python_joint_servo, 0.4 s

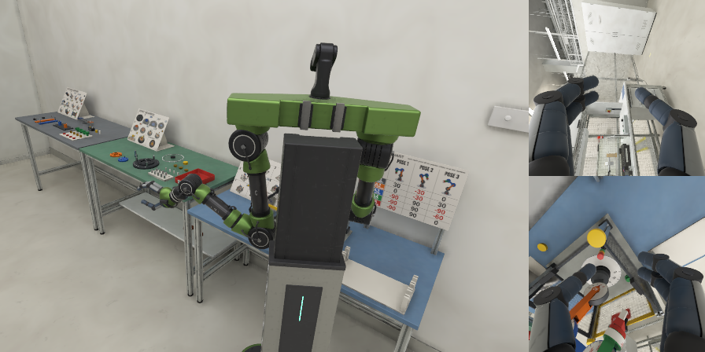R joints 20 19 115 28 -103 150, 549 -333 1124, -2 1 -100, -90 -43 1, 56, tips 0 -37 145, 12 36 146, -12 36 146. L joints 77 -17 140 0 -77 0, 181 660 1175, 22 97 -7, -2 -7 -100, 49, tips 0 34 146, 12 -33 146, -12 -32 146. Torso joints 734. Base. Camera -1009 158 1842, 91 0 -41, 3 -100 6
right.servo_j([0.342, 0.339, 2.011, 0.489, -1.799, 2.613])
right.gripper.move(0.056)
right.move_thumb(0.000, -0.037, 0.145)
right.move_index(0.012, 0.036, 0.146)
right.move_middle(-0.012, 0.036, 0.146)
left.servo_j([1.349, -0.300, 2.450, 0.000, -1.350, -0.001])
left.gripper.move(0.049)
left.move_thumb(0.000, 0.034, 0.146)
left.move_index(0.012, -0.033, 0.146)
left.move_middle(-0.012, -0.032, 0.146)
torso.move(0.734)
base.move(0.000, 0.000, 0.000)

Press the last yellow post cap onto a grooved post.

right.servo_j([0.342, 0.345, 1.993, 0.488, -1.793, 2.609])
right.move_index(0.012, 0.037, 0.147)
left.servo_j([1.332, -0.301, 2.451, -0.015, -1.349, 0.012])
left.move_thumb(0.000, 0.034, 0.145)
left.move_middle(-0.012, -0.033, 0.146)
base.move(0.014, -0.008, 0.029)
